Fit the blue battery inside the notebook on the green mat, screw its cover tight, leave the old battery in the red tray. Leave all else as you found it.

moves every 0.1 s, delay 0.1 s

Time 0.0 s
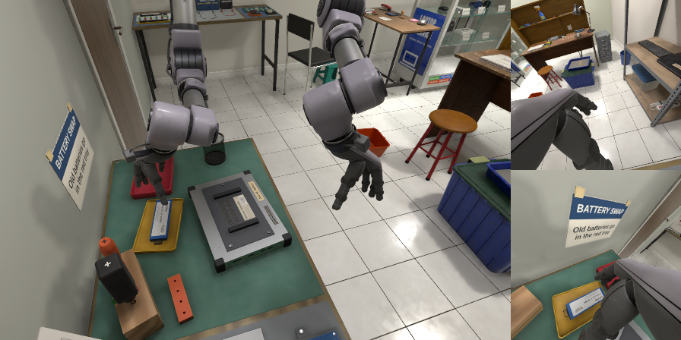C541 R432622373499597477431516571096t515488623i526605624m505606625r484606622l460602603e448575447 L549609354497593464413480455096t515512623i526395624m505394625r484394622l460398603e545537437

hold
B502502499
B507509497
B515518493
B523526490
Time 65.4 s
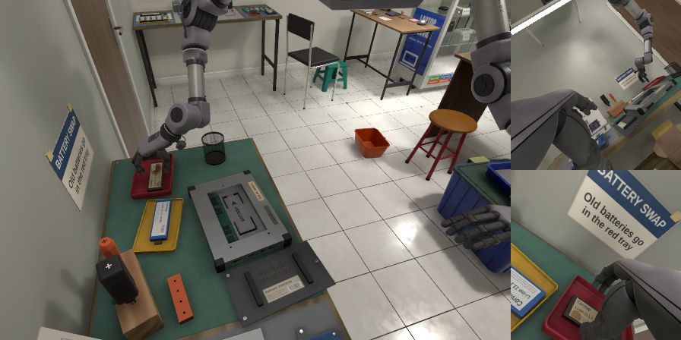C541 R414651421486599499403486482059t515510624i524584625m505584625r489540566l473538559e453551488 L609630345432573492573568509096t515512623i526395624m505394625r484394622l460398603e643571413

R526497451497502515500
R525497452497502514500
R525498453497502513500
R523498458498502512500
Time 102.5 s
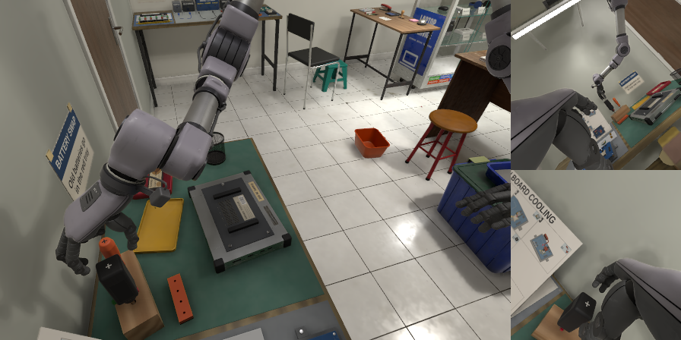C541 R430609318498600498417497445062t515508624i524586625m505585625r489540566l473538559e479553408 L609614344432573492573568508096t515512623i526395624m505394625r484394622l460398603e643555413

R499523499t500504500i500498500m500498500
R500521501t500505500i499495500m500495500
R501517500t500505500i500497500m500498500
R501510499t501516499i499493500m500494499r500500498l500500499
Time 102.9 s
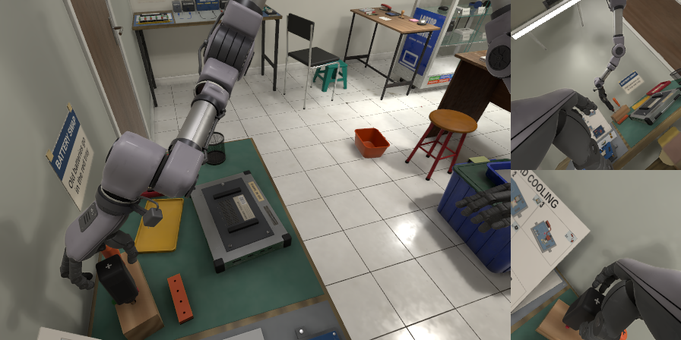C541 R430618317500600500417500445056t515512624i524582625m505582625r489540566l473538559e482551404 L609614345432573492573568509096t515512623i526395624m505394625r484394622l460398603e643555413

Rt500501500i500498500m500498500r500500501l500500501
Rr500500501l500500501
Rt500497500i500499500m500500501
Rt500499500i500495500m500496500
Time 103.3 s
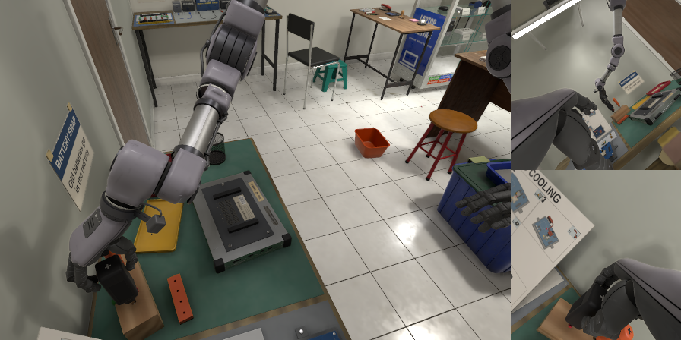C541 R430620317500600500417500445049t515516624i523579625m505580625r489540566l473538560e483551403 L609614345432573492573568509096t515512623i526395624m505394625r484394622l460398603e643555413

Rm500495500
Rt500499500i500495500m500495500
Ri500495500m500495500
Ri500495500m500495500
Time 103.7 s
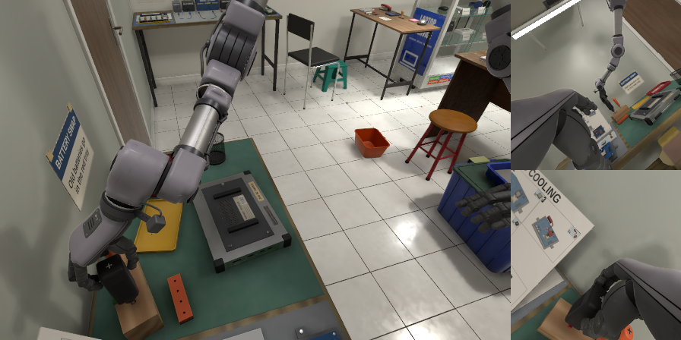C541 R430619317500600500417500445044t515515624i523574625m505575625r489540566l473538560e483551403 L609614344432573492573568509096t515512623i526395624m505394625r484394622l460398603e643555413

Ri500495500m500495500
Ri500501500m500495500
Rm500495500
Rt501509499i500496499m500497499
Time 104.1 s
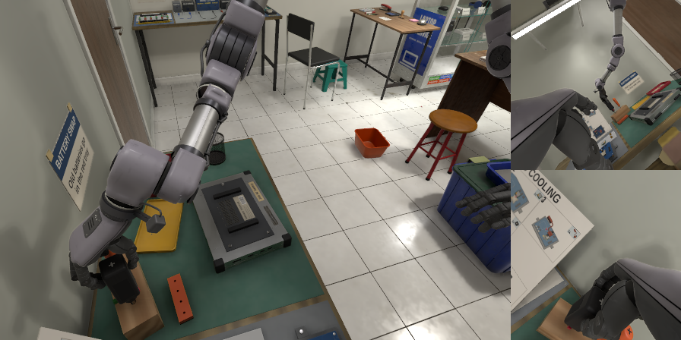C541 R430619317500600500417500445041t515514624i523571625m505569626r489540566l473538560e482551403 L609614344432573492573568509096t515512623i526395624m505394625r484394622l460398603e643555413

Rt502526495i499487497m500490496r500501498l500500498
Rt503540488i498480494m500483492r500500497
Rt504543485i498479494m500480491r500500497l500500497
Rt504543484i498478493m500478490r500500497
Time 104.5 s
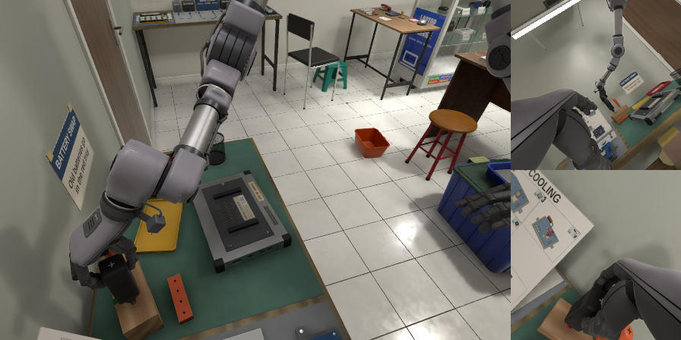C541 R430619317500600500417500445036t515518624i522569625m505569625r489540564l473538558e482551404 L609614344432573492573568509096t515512623i526395624m505394625r484394622l460398603e643555413

Ri498478493r500500497l500500498
Rr500500497l500500498
Rr500500497l500500498
hold
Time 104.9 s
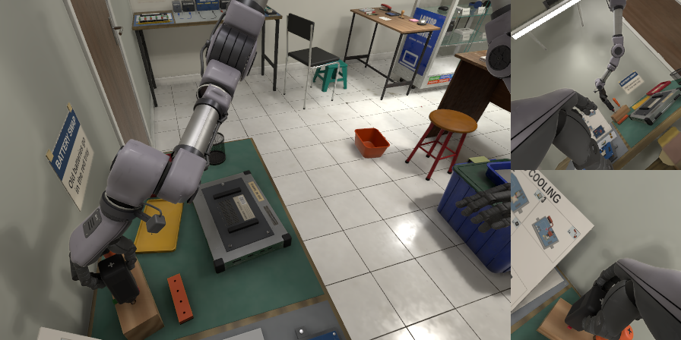C541 R430619317500600500416500445036t514518624i522569625m505569625r489540560l473538555e482551404 L609614344432573492573568509096t515512623i526395624m505394625r484394622l460398603e643555413

Rt505543484r500501497l500501498 Lt517491502i501493497m500497500
Lt548461497i502480490m500484497r499492498l500498499
Lt559431479i503471482m500471491r498479491l499493496
Rr500501499l500501498 Lt536413459i504470476m500463482r497474486l497486489
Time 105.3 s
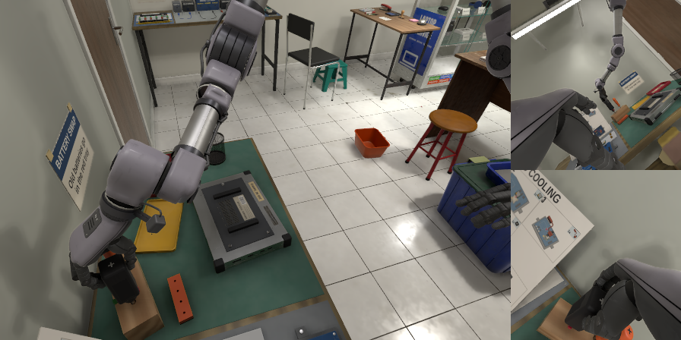C541 R430619317500600500416500445036t514518624i522569625m505569625r488541557l473539553e482551403 L609614344432573492573568509093t551490624i527382619m505383624r483388621l460397603e643555413

Lt497422456m500471481r497474481l497485487
Lt480453472m500486489l497486487
Lt485482490i500498498m500494494r499494495l499494494
Lt490496500i499504504m500506505r500501502
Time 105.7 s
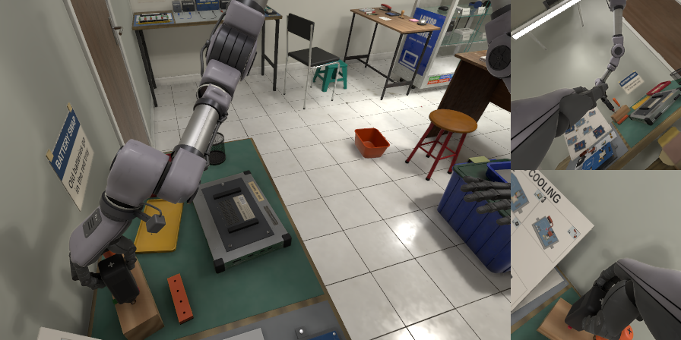C541 R430619317500600500417500445036t514518624i522569625m505569625r488542556l472539551e482551403 L609614344432573492573568509033t564402577i530358598m505349605r480359601l457381590e643555413

Lt493506509i499512512m500552523r503527517l501505505
Lt487513515i497524519m500600501r507580511l509542516
Lt480518515i498521515m500596458r508598470l516576495
Lt479515509i498519511m500555442r505569443l514571460
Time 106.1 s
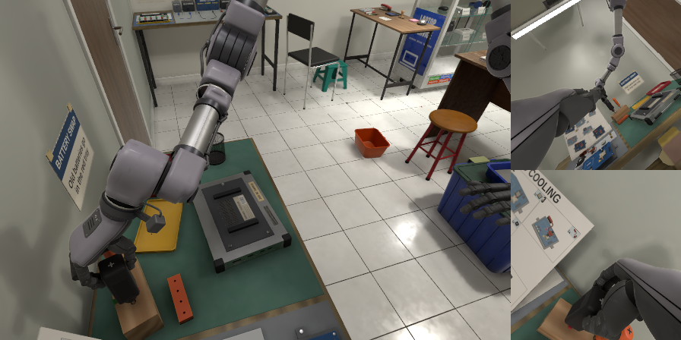C541 R430619317500600500417500445036t514518624i522569625m505569625r488542556l472539551e482551403 L609614344432573492573568509000t552409588i528375614m505430619r486419620l463409606e643555413

Lt487509503l507536450
Lt493505501i499506503m500501488
Lm500500494r500500493
R500499500 Li500501500m500499495r500499495l500500497
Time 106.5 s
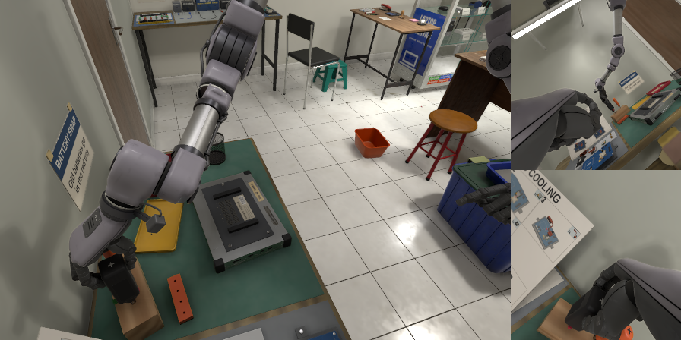C541 R430619317500600500417500445036t514518624i522569625m505569625r488542556l472539551e482551403 L609614344432573492573568509000t534421594i526389621m505461568r489464564l473464557e643555413

R500493500t506543484r500501500l500501499 Lr500498496
R499485500
R498475499
R499468499
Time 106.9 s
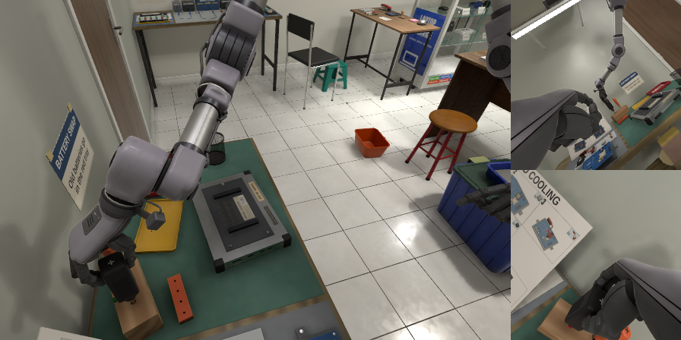C541 R430616317500600500416500445036t515518624i522569625m505569625r488543556l472540551e481552406 L610614345432573492573568509000t533422595i526390621m505460564r489462559l473464555e643555413

R500463500
R502460501
R511464507
R523470514
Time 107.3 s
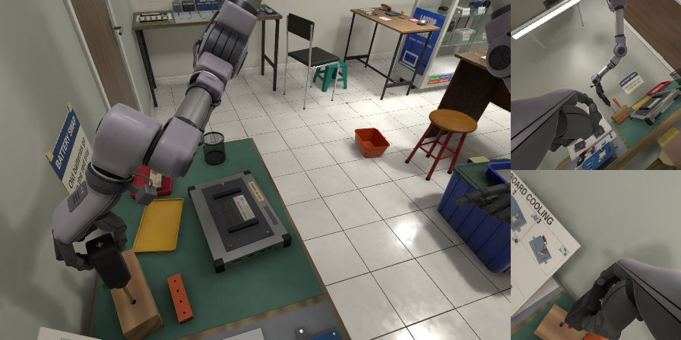C541 R431600318500600500416500445036t515518624i522569625m505569625r488543556l472540550e476553411 L609614345432573492573568509000t533422595i526390621m505460564r489462559l473464555e643555413

R535478521500497500500
R543483524499494501500
R546489521499488502500
R544495515498484503500
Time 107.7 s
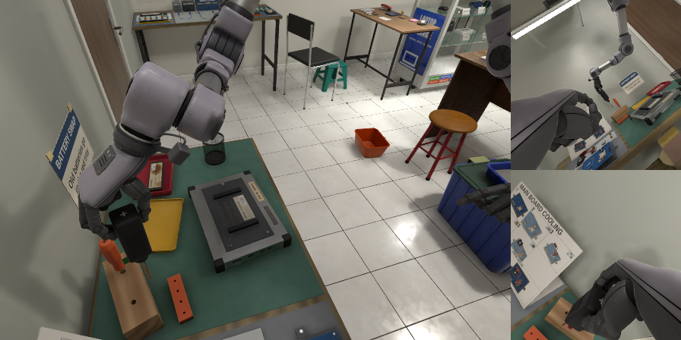C541 R446591327498600498420497440036t515518624i522569625m505569625r488543556l472540550e476560424 L609614345432573492573568509000t533422595i526390621m505460564r489462559l473464555e643555413

R540497511497481503500
R537499510497481503500
R537499509496481502500
R537499509496480502500
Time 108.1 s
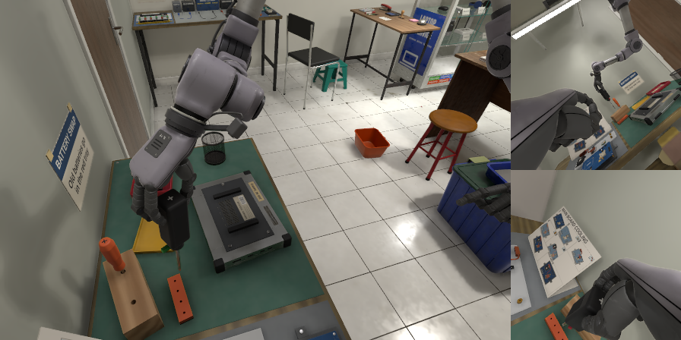C541 R463591331494600493439491421036t515518624i522569625m505569625r488543556l472540550e481565435 L609614345432573492573568509000t533422595i526390621m505460564r489462559l473464555e643555413

R536499509496480502500
R535499508496481502500
R536499509496481501500
R536498509495481501500
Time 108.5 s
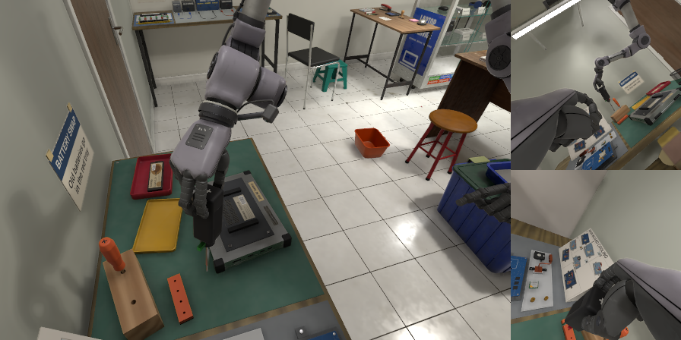C541 R478590335494599485465484408036t515518624i522569625m505569625r488543556l472540550e487569444 L609614345432573492573568509000t533422595i526390621m505460564r489462559l473464555e643555413

R535498509495481501500
R535499509495481500500
R535499509495481499500
R535499509495481499500
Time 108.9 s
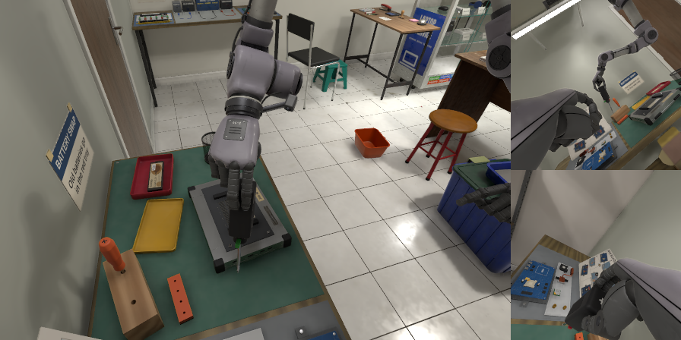C541 R494590338498597477492477403036t515518624i522569625m505569625r488543556l472540550e493571452 L609614345432573492573568509000t533422595i526390621m505460564r489462559l473464555e643555413

R535499509496481500500
R535498508496481499500
R535498508495481498500
R534499509495481498500
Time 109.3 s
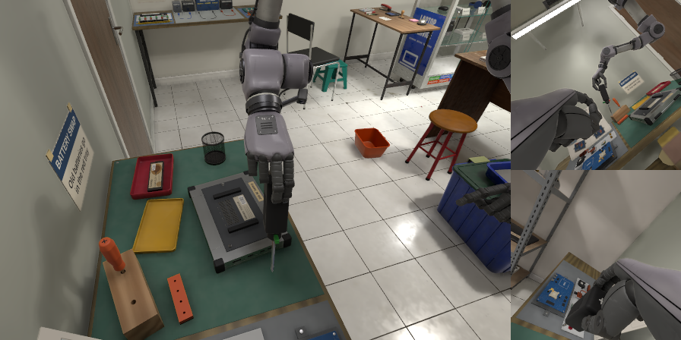C541 R509590342505596471519470406036t515518624i522569625m505569625r488543556l472540550e500572457 L610614345432573492573568509000t533422595i526390621m505460564r489462559l473464555e643555413

R535499509495481498500
R535499508496481497500
R535498508496481497500
R534498508496481497500 L499500500
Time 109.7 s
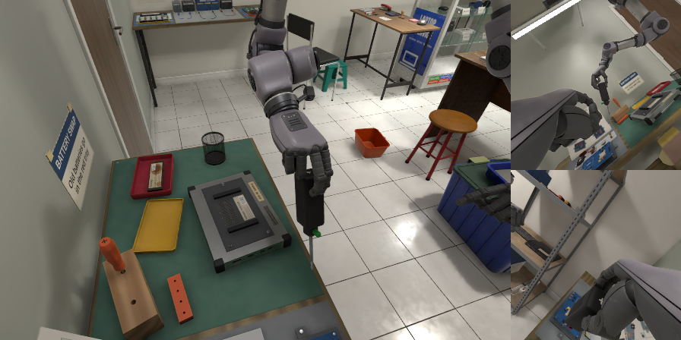C541 R525590346516593467543464417036t515518624i522568625m505569625r488543556l472540550e505573459 L610614345432573492573568509000t533422595i526390621m505460564r489462559l473464555e643555413

R535499508496480497500 L494500499
R534499508497480496500 L488500498
R534499508497481496500 L483499498
R535499508497481496500 L480499498
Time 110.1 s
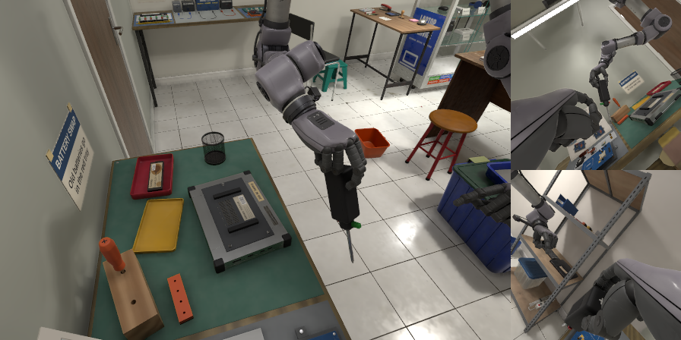C541 R540589349529590468562457435036t515518624i522568625m505569625r488543556l472540550e509573457 L606614344432573492573568508000t533422595i526390621m505460564r489462559l473464555e640556414

R534499507498481495500 L480500497
R530498506498483495500 L481500497
R523498504498487497500 L483499497
R516499504499491498500 L485500498
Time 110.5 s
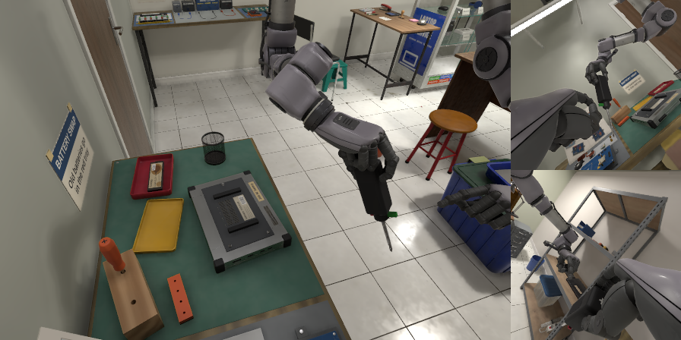C541 R554589352541587473574451454036t515518624i522568625m505568625r488543556l472540550e514574453 L598614343432573492573568508000t533422595i526390621m505460564r489462559l473464555e636557414

R508499502500495498500 L492500499499500500500
R502499500 L497500500
hold
hold
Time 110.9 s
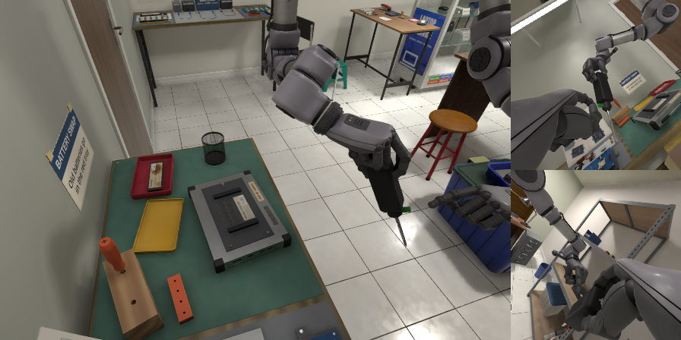C541 R557589353544586476576450459036t515518624i522568625m505568625r488543556l472540550e514574451 L595614343432573492573568508000t533422595i526390621m505460564r489462559l473464555e634557415

hold
hold
L494500497
L487500494
L482499493
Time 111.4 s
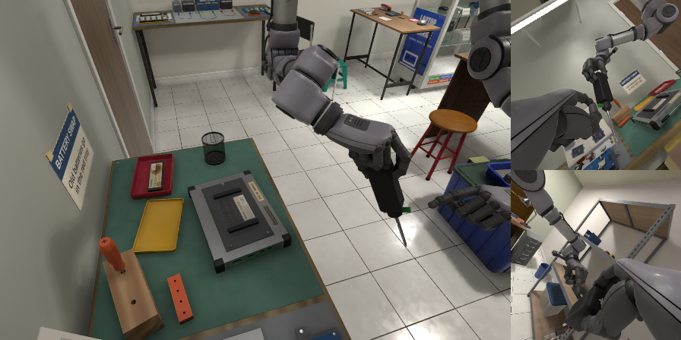C541 R557589353544586476576450459036t515518624i522568625m505568625r488543556l472540550e514574451 L593614342432573492573568508000t533422595i526390621m505460564r489462559l473464555e633556413

L483500494
L487502497
L491504500
L493505503
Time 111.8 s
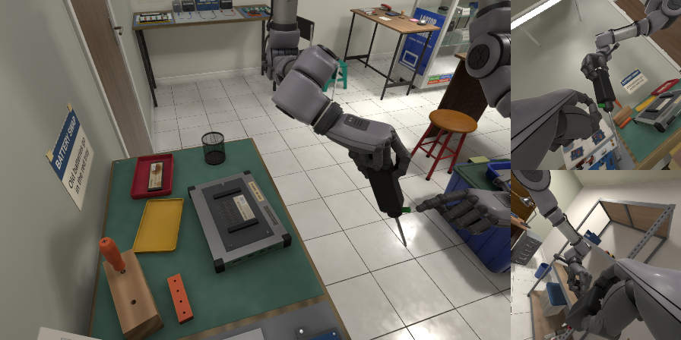C541 R557589353544587476576450459036t515518624i522568625m505568625r488543556l472540550e514574451 L587615340432573492573568508000t533422595i526390621m505460564r489462559l473464555e630555411

L493504503
Rt506543484i498477492m500479491 L493504503
L494504503
L496503503
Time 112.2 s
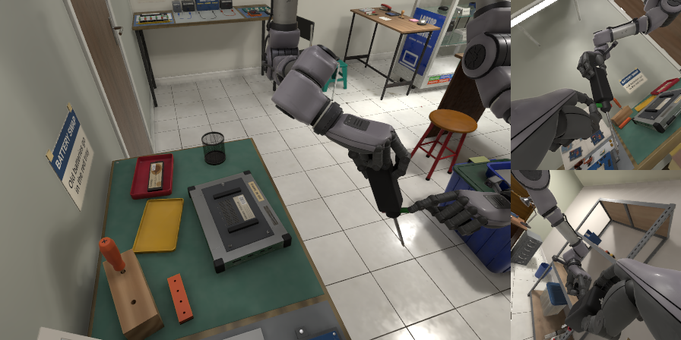C541 R557589353544587476576450459036t515518624i522568625m505568625r488543556l472540550e514574451 L584616342432573492573568508000t533422595i526390621m505460564r489462559l473464555e628556412

L498502501500500500500
hold
hold
R496500502500503501500 L507495497
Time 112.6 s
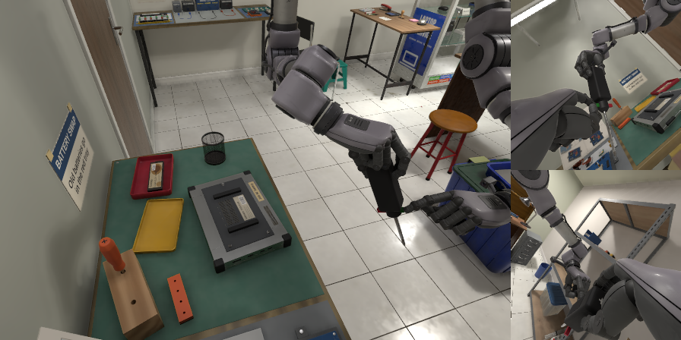C541 R557589353544587476576450459036t516518624i522568625m505568625r488543556l472540550e514574451 L583617342432573492572569508000t533422595i526390621m505460564r489462559l473464555e628556412

R490502503501506502500 L513491493
R484504505503510503500 L517488491
R478505506504514505500 L517488490
R474507508505517506500 L517488490
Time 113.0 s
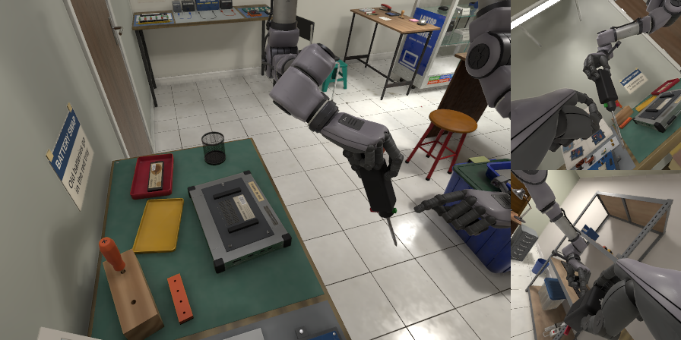C541 R552591355538589474573454449036t516518624i522568625m505568625r488543556l472540550e514573458 L588613339432573492572568508000t533422595i526390621m505460564r489462559l473464555e632554410

R473507509506518506500 L516490491
R473507508506518506500 L508494495
R473507508507518506500
R472507507507518505500
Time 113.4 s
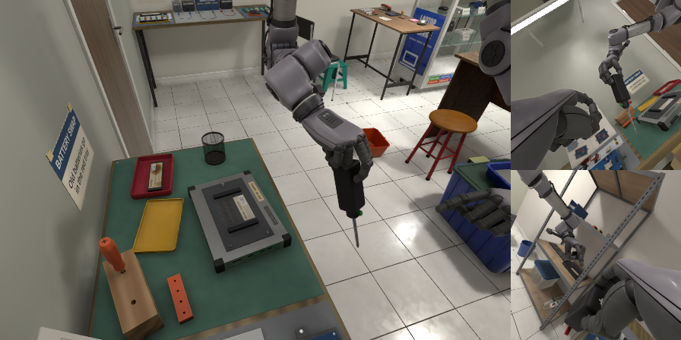C541 R541594358525593474562464430036t516518624i522568625m505568625r488543556l472540550e515573464 L593610336432573492573568508000t533422595i526390621m505460564r489462559l473464555e634552407

R471508507508518505500 L500500500
R472508507508518504500
R472508507508518504500
R472507507508518503500
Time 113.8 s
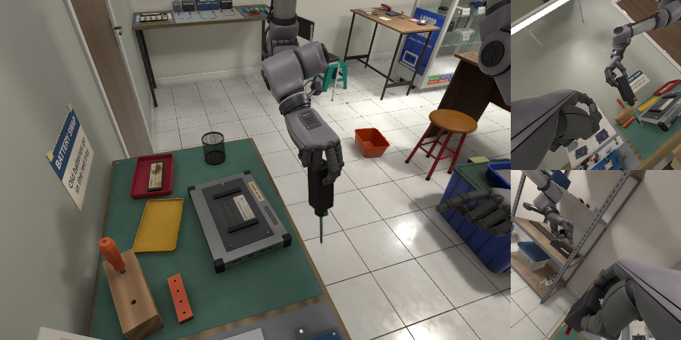C541 R527598362512598481540478411036t516518624i522568625m505568625r488543556l472540550e514571470 L594610336432573492573568508000t533422595i526390621m505460564r489462559l473464555e634552408

R471507507508519503500
R471508507509518502500
R472508507509517502500t504543484i498478492
R471507506508517501500
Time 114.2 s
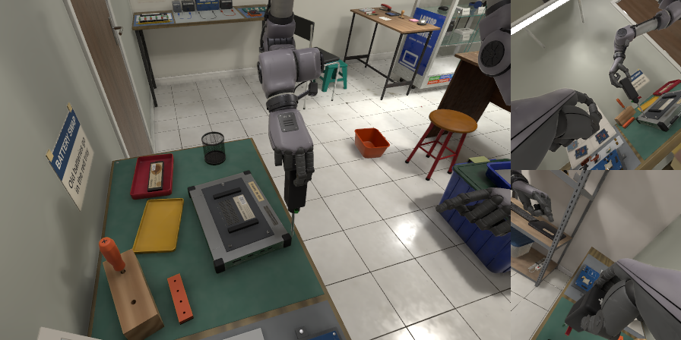C541 R515602365505600492516491402036t516518624i522568625m505568625r488543556l472540550e509571472 L594610336432573492573568508000t533422595i526390621m505460564r489462559l473464555e634552408

R475507505507516501500
R481510504506512501500
R489511503504507500500
R495507502502503500500
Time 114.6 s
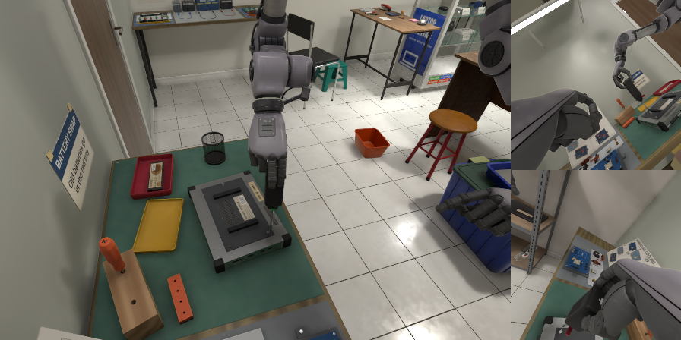C541 R506606368504600500496501400036t515518624i522568625m505568625r488543556l472540550e504570472 L594610336432573492573568508000t533422595i526390621m505460564r489462559l473464555e634552408

hold
hold
hold
R499500499
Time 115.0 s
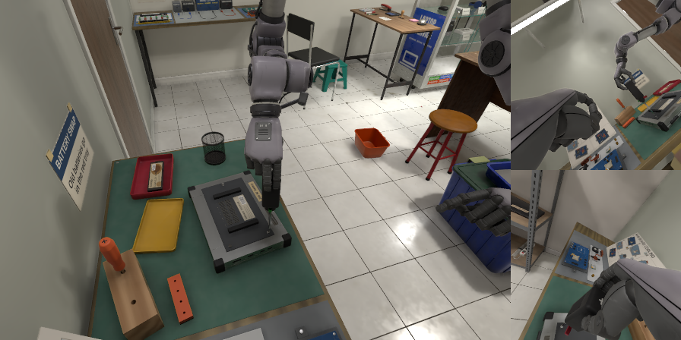C541 R505608368504600501494502400036t515518624i522568625m505568625r488543556l472540550e504570472 L594610336432573492573568508000t533422595i526390621m505460564r489462559l473464555e634552408

R499501499500499501500
R499503499
R500505500
R500506501
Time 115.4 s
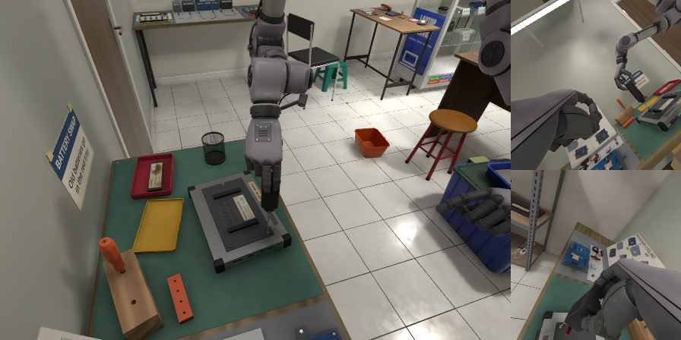C541 R504609368503600501495502400036t515518624i522568625m505568625r488543556l472540550e504570472 L594610336432573492573568508000t533422595i526390621m505460564r489462559l473464555e634552408

R501506502
R501506503
R501507504
R501508504
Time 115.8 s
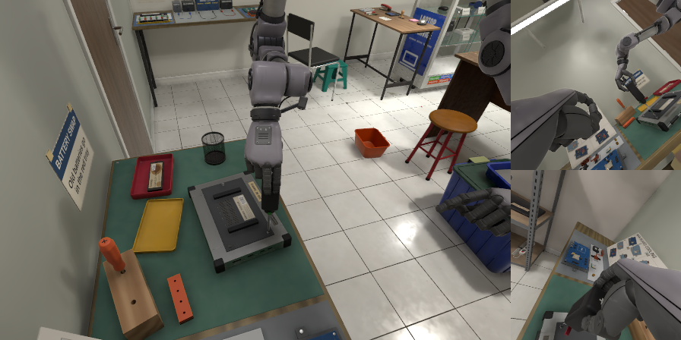C541 R505610368503600501495501400036t515518624i522568625m505568625r488543556l472540550e504570473 L593610336432573492572568508000t533422595i526390621m505460564r489462559l473464555e634552408

hold
hold
hold
hold
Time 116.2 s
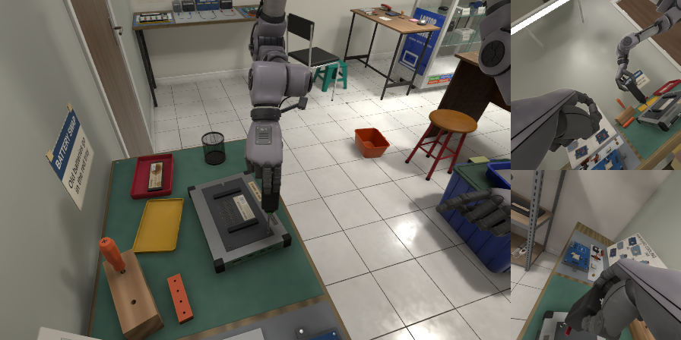C541 R505610368503600501495501400036t515518624i522568625m505568625r488543556l472540550e504570473 L593610336432573492572568508000t533422595i526390621m505460564r489462559l473464555e634552408

R501508503
hold
hold
hold
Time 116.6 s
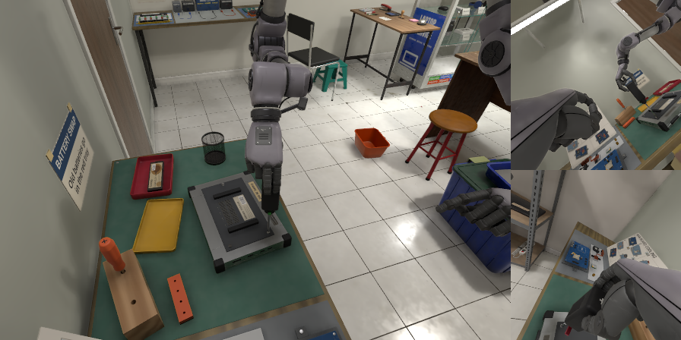C541 R505610368503600501495501400036t515518624i522568625m505568625r488543556l472540550e504570473 L593610336432573492572568508000t533422595i526390621m505460564r489462559l473464555e634552408

hold
hold
R501508503
hold
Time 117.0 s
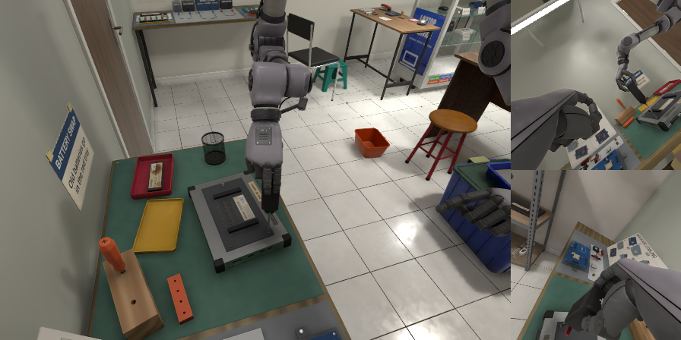C541 R505611368503600501495501400036t515518624i522568625m505568625r488543556l472540550e505570473 L593610336432573492572568508000t533422595i526390621m505460564r489462559l473464555e634552408

hold
hold
hold
hold
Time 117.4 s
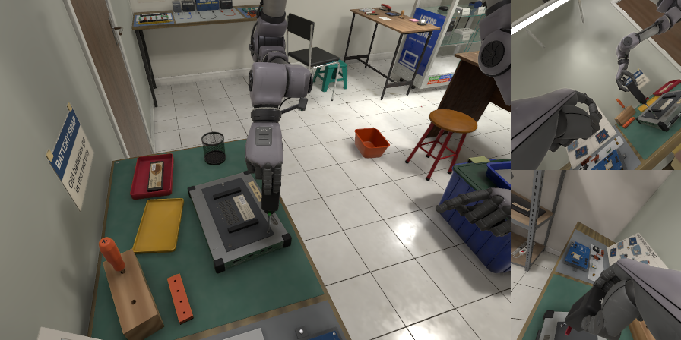C541 R505611368503600501495501400036t515518624i522568625m505568625r488543556l472540550e505570473 L593610336432573492572568508000t533422595i526390621m505460564r489462559l473464555e634552408

R501508503
hold
hold
hold
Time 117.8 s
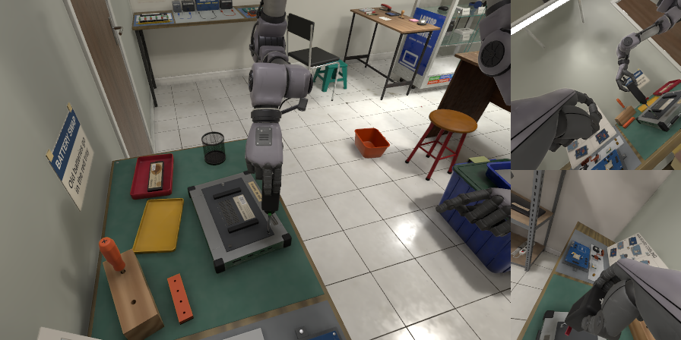C541 R505611368503600501495501400036t515518624i522568625m505568625r488543556l472540550e505570473 L593610336432573492572568508000t533422595i526390621m505460564r489462559l473464555e634552408

hold
hold
Rt512544484i499480494
Rt520544484i499483494m500476490
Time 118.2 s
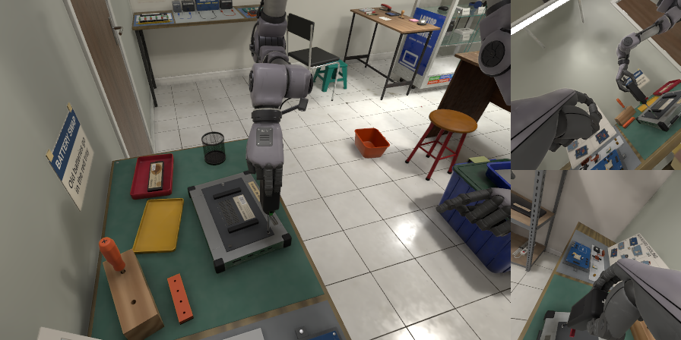C541 R505611368503600501496501400034t503518623i522565624m505570625r488543556l472540550e505570473 L594610336432573492573568508000t533422595i526390621m505460564r489462559l473464555e634552408

hold
Rt522544484
hold
Rt523545483
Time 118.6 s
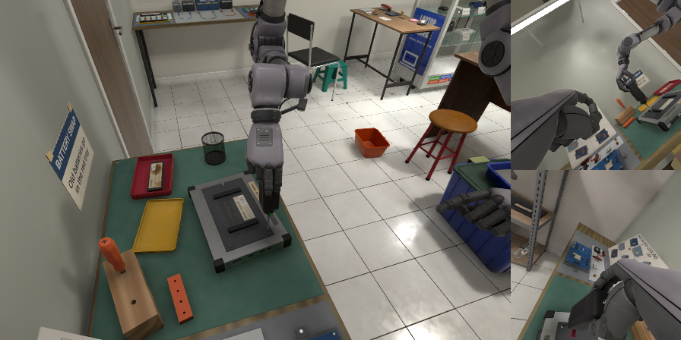C541 R505611368503600501497501400035t504518623i522565624m505570625r488543556l472540550e504570473 L593610336432573492572568508000t533422595i526390621m505460564r489462559l473464555e634552408

hold
hold
Rt524546482
hold
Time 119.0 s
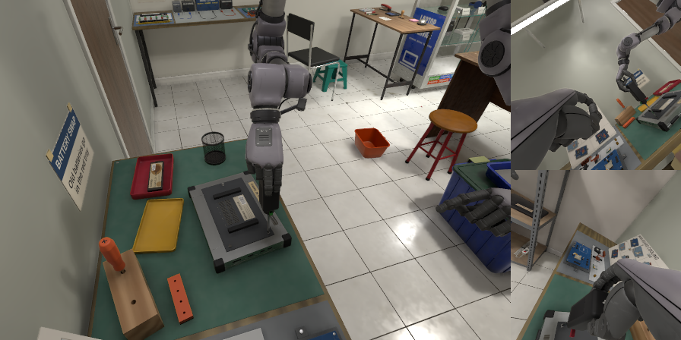C541 R505611368503600501498501400035t505517623i522565624m505570625r488543556l472540550e504570473 L593610336432573492572568508000t533422595i526390621m505460564r489462559l473464555e634552408

hold
hold
hold
hold
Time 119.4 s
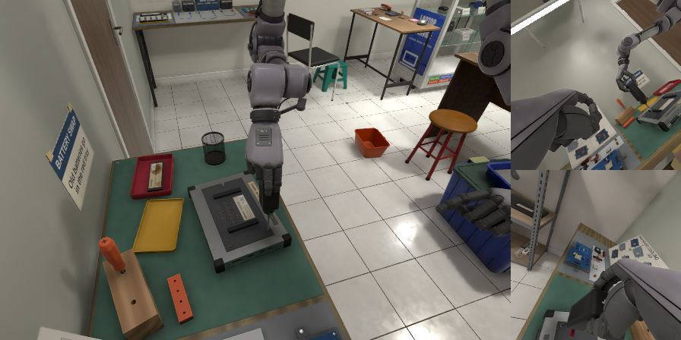C541 R505611368503600501498501400035t507517623i522565624m505569625r488543556l472540550e504570473 L593610336432573492572568508000t533422595i526390621m505460564r489462559l473464555e634552408

R500503501501498500500
R500499500500491500500
R500498500500487500500t522546482i498481494
R501497500500486500500
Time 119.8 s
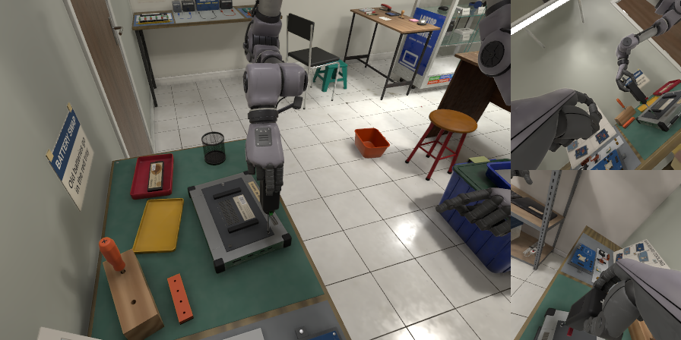C541 R505611369502600501513501401036t513517624i522567625m505569625r488543556l472540550e497569472 L593610336432573492572568508000t533422595i526390621m505460564r489462559l473464555e634552408

R501496500500485500500
R501496500500486500500t514545482i498478492m500479491
R500495500500488500500
R500495500500490500500t508544482i498476491
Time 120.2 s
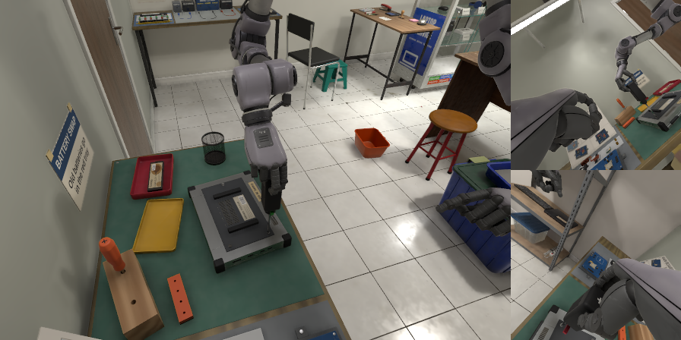C541 R505611369501600502535501406035t523518624i522569626m505567625r488543556l472540550e488567470 L594610336432573492573568508000t533422595i526390621m505460564r489462559l473464555e634552408

R500494500500491499500t505544483m500481491
R500493499500493499500
R499493499500496500500t501543483m500483492
Rt497543483
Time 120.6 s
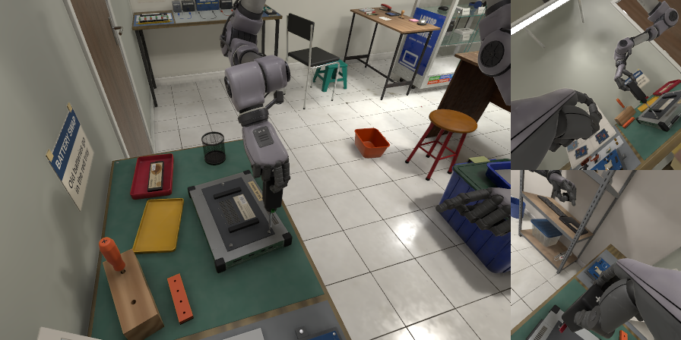C541 R505609369502600501546500411034t529518624i522569626m505564625r488543556l472540550e482565469 L593610336432573492572568508000t533422595i526390621m505460564r489462559l473464555e634552408

hold
R500500500t495543483
R500498500
R500491500t496543483
